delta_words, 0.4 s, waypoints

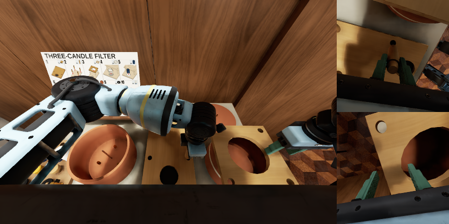R 378 377 137, 1 100 0, -100 1 1, 65. L 87 441 165, 1 100 1, 3 1 -100, 26. Base. Head 0 51. Camera 558, 0 78 63, 100 0 0

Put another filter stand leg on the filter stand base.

R right 0 L right 7 down 5 tipaway 0 close 11 B500500500
